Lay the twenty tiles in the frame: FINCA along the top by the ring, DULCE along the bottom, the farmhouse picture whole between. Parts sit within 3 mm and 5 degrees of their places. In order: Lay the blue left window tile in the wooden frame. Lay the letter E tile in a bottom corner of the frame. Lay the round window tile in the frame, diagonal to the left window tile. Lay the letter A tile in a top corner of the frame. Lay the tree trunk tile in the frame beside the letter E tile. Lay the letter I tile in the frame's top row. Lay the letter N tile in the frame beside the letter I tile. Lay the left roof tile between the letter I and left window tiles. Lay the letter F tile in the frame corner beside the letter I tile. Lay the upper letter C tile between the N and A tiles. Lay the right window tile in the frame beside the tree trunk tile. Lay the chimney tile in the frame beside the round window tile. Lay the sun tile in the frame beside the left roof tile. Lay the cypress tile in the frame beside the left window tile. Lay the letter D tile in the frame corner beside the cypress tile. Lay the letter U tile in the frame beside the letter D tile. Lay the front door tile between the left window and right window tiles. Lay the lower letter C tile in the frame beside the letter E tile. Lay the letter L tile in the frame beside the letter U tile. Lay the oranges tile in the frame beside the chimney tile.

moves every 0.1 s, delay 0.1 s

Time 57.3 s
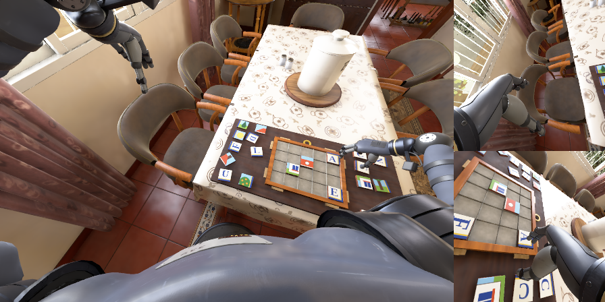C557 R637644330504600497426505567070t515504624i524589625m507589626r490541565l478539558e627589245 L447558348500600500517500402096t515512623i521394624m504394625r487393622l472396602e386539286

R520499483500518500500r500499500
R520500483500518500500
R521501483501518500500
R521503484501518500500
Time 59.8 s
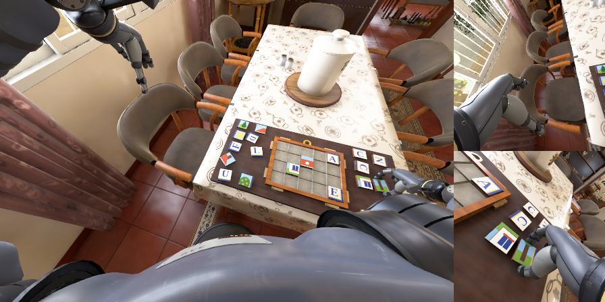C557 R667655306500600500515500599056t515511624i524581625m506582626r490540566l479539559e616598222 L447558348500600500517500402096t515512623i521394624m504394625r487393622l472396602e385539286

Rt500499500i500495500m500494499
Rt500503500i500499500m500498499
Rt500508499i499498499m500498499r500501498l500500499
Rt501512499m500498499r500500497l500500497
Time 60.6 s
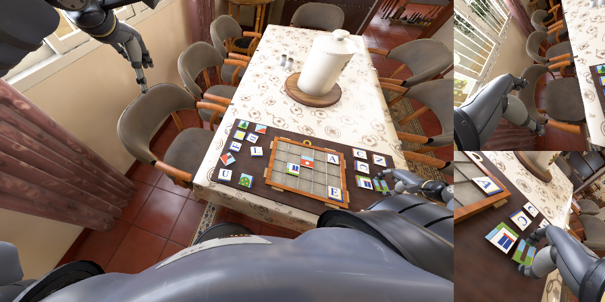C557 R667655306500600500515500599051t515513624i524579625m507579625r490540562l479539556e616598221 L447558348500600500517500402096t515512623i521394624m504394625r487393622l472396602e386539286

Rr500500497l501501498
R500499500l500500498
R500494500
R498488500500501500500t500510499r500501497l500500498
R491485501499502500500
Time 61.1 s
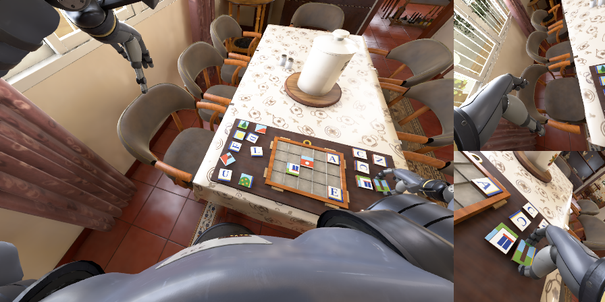C557 R667654306500600500515500599051t515512624i524578625m507578625r490540559l479540553e616598221 L447558348500600500517500402096t515512623i521394624m504394625r487393622l472396602e385539286

R481484502499502500500
R469484503498503500500r499501499l500501499
R459486504497504501500
R452490505497505501500
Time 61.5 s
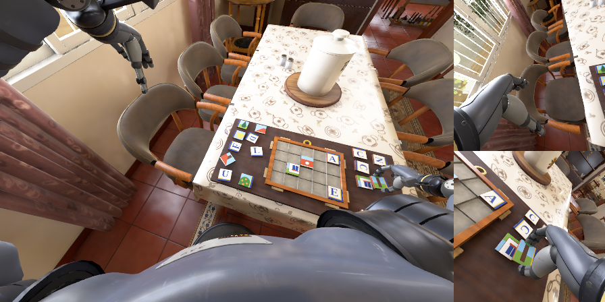C557 R657647307500600497519503598051t515512624i524578625m507578625r490541557l479541552e615596217 L447558348500600500517500402096t515512623i521394624m504394625r487393622l472396602e385539286

R448492506498505501500t501510499r500502499
R446497506497505501500
R447501506497505501500
R451505505497504501500
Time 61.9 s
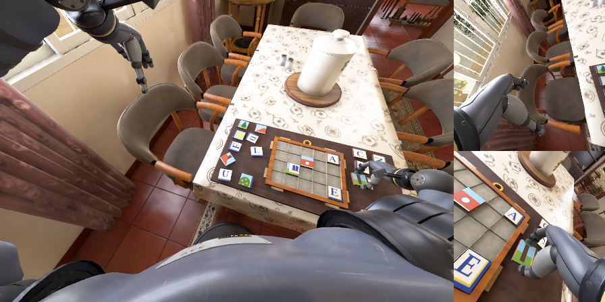C557 R635645309499600493526507596051t515512624i524578625m507578625r490543556l478541551e610599212 L447558348500600500517500402096t515512623i521394624m504394625r487393622l472396602e386539286

R457507505497504502500
R469507504498504502500
R480506502
R491505500
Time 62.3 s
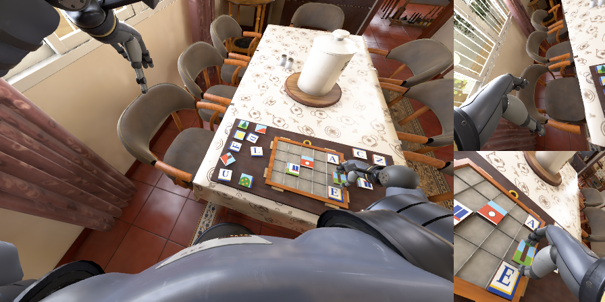C557 R620647311497599490531510594051t515512624i524578625m507578625r490543556l478541551e606604213 L447558348500600500517500402096t515512623i521394624m504394625r487393622l472396602e386539286

R497504500
hold
R500501500
hold
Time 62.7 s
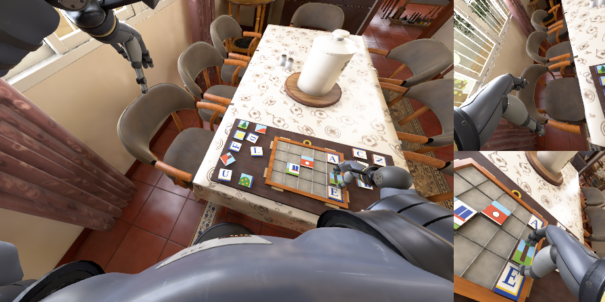C557 R617649311496599490532511594051t515512624i524578625m507578625r490543556l478541551e604605213 L447558348500600500517500402096t515512623i521394624m504394625r487393622l472396602e386539286

R500500500
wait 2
R500502501
R500505501
R500506501
R500505500
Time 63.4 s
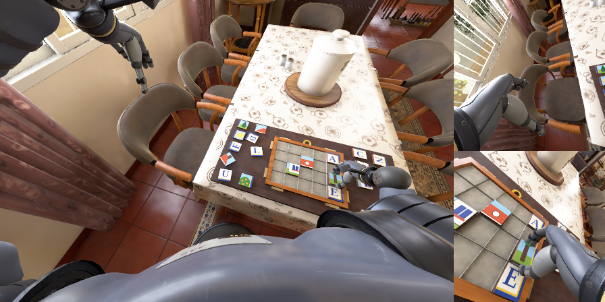C557 R618650311496599490532511594051t515512624i524578625m507578625r490543556l478541551e604605213 L447558348500600500517500402096t515512623i521394624m504394625r487393622l472396602e386539286

R500502500
hold
hold
R500500500t500505500i500498500m500498500
R500501500t499500500i500499500m500499500
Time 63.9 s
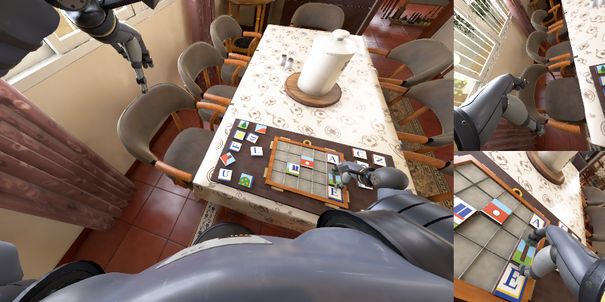C557 R618652311496599490532511594051t515512624i524578625m507578625r490543556l478541551e604606213 L447558348500600500517500402096t515512623i521394624m504394625r487393622l472396602e386539286

Rt500498500i500501500m500501500
Rt500497500i500503500m500503500
R500498500t500497500i500505500m500504500
R500496500t500493500i500509500m500509500r500499502l500499502
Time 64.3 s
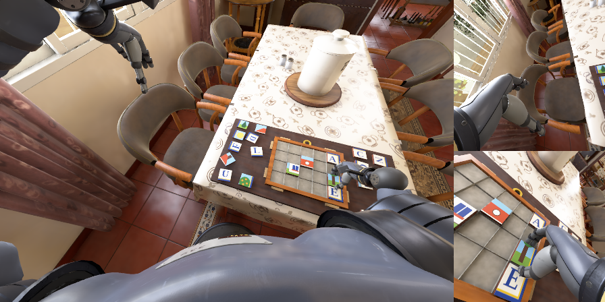C557 R618652311496599490532511594056t515510624i524580625m507580625r490543556l478541551e604606213 L447558348500600500517500402096t515512623i521394624m504394625r487393622l472396602e386539286

R500492500t500495500i500508500m500508500r500497503l500499504
R500489499499501500500r500499505l500499503
R502489497500505500500r500499503l501499505
R504491494501510500500r500500502l501499504
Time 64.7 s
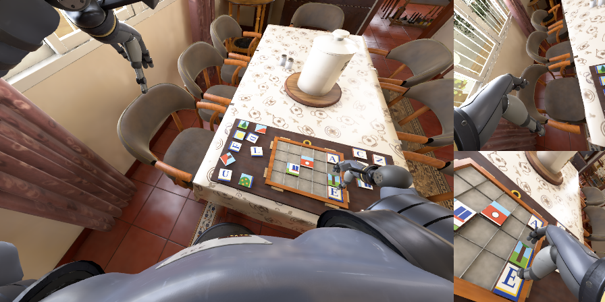C557 R618648311496599490533511594069t515505624i524589625m507589625r490541560l478540555e605605214 L447558348500600500517500402096t515512623i521394624m504394625r487393622l472396602e386539286

R505493489501515499500r500501504l501499504
R507494486501517499500r500500504l500500502
R508494484501519499500
R509495483501519499500l500500501
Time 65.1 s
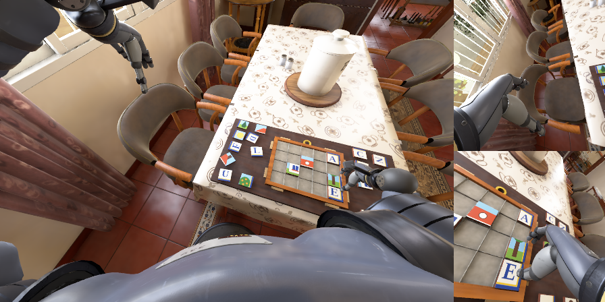C557 R620645306495600493553509584070t515504624i524589625m507589625r490541564l479539559e600608211 L447558348500600500517500402096t515512623i521394624m504394625r487393622l472396602e386539286

R509496482501519499500r500499501
R509497482500519499500r500499501
R509497483500519499500
R510498483500519499500r500500501
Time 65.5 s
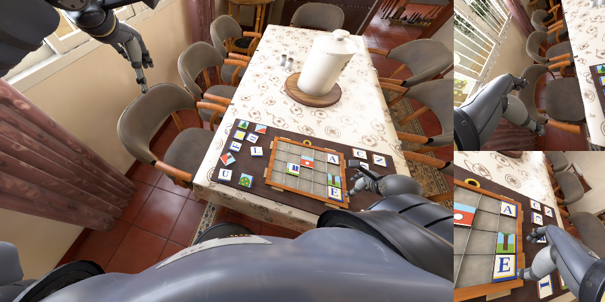C557 R624644299495600495575507566070t515504624i524589625m507589625r490540565l478539560e592611208 L447558348500600500517500402096t515512623i521394624m504394625r487393622l472396602e386539286

R509500482501519499500
R509501482501519499500
R509502482500519499500e491502497
R509503483500519499500e500496494
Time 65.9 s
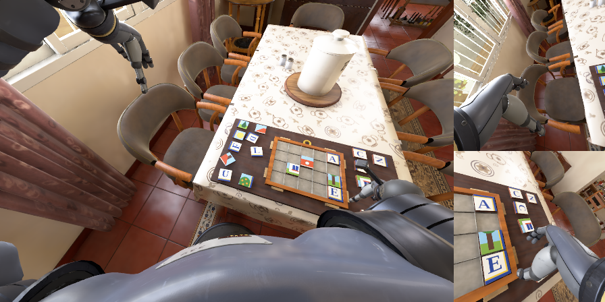C557 R628644291495600498591505542070t515504624i524589625m507589625r490540566l478539560e585614207 L447558348500600500517500402096t515512623i521394624m504394625r487393622l472396602e386539286

R509504483500519498500e498497495
R509505483500519498500e499498496
R508505483500519499500e501497496
R509506482500519499500e500499498
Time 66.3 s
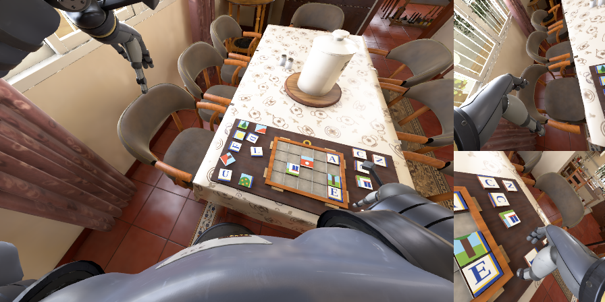C557 R631645285497600500598503518070t515504624i524589625m507589625r490540566l478539560e583613205 L447558348500600500517500402096t515512623i521394624m504394625r487393622l472396602e385539286

R509507482500519499500e502497498
R509508483499519499500e502498499
R509508484499518498500e498503504
R507509487499518499500e499504505
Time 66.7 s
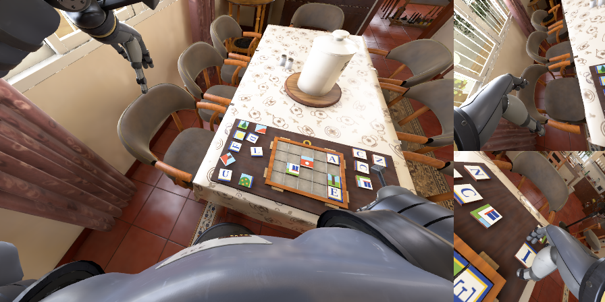C557 R636649277498600500599502487070t515504624i524589625m507589625r490540566l478539560e584612204 L447558348500600500517500402096t515512623i521394624m504394625r487393622l472396602e386539286

R505507490500515499500e504501503
R503504494500510499500e506498501
R502503496
R501502499
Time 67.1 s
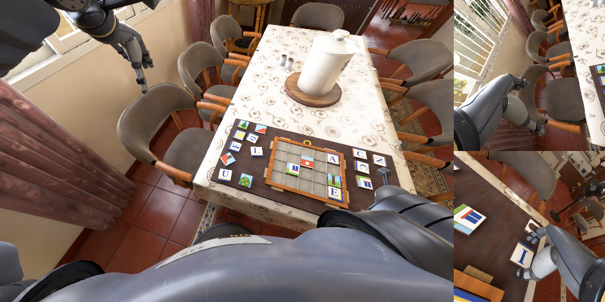C557 R638651273500600500595500468070t515504624i524589625m507589625r490540566l478539560e585613205 L447558348500600500517500402096t515512623i521394624m504394625r487393622l472396602e386539286

R500501500500501500500
hold
hold
hold
R500504500t500506500i500495500m500495500
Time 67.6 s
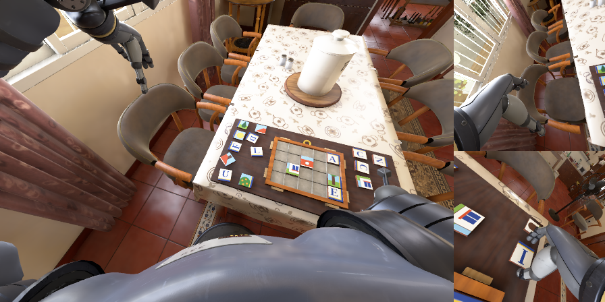C557 R638652273500600500594500467070t515504624i524589625m507589625r490540566l478539560e585613205 L447558348500600500517500402096t515512623i521394624m504394625r487393622l472396602e386539286

R499508501
R499509501i500495500m500495500
R500508500t500505500i500495500m500495500
Rt500505500i500495500m500495500
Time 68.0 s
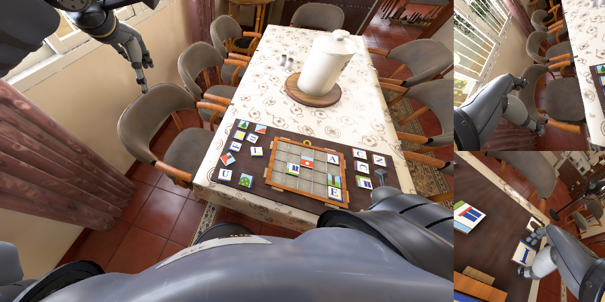C557 R638655273500600500594500467059t515510624i524584625m507584625r490540566l478539560e584614206 L447558348500600500517500402096t515512623i521394624m504394625r487393622l472396602e386539286

Ri500495500m500495500
Rt500504500i500495500m500495500
Rt500501500i500499500m500499500
Rt500506500i499498500m499498499r500500499l500500499
Rt501511499i499497500m499497499r500500497l501500497
